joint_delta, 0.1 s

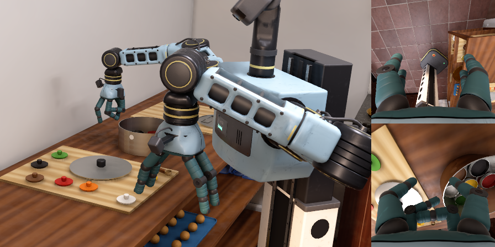R joints 75 111 -88 74 98 -80 120, 224 -707 903, 0 0 -100, -92 -40 0, 60, tips 19 -38 131, 19 38 131, -19 -19 83, -19 6 118. L joints 124 74 -97 107 -73 111 -15, 401 347 1108, -1 0 -100, 63 -78 0, 112, tips 19 66 131, 19 -66 131, -19 -66 131, -19 66 131. Torso joints 666. Base. Camera 765 1210 1536, -38 -87 -30, -92 38 6

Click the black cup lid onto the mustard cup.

R489410519507478505530501t500500500i500500500m500498502r500505497 B500500500
